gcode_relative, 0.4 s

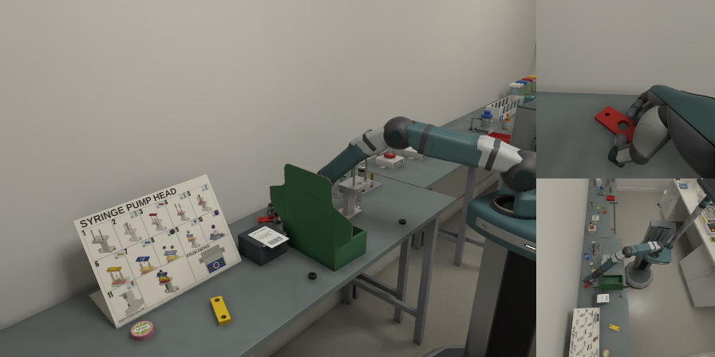R 470 -665 2, 58 -9 -81, -15 -99 0, 21, tips 16 21 106, 17 70 107, 6 44 72. Base. Camera 1136 545 763, -44 -81 -39, -87 50 -4

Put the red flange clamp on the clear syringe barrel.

G91 G1 X1.7 Y-0.7 Z-4.0 A1.2 B9.0 C7.4 S18.0
M100 (thumb) 0.0 1.4 0.9
M100 (index) -0.1 -1.1 -0.7
M100 (middle) 0.0 0.1 -2.7
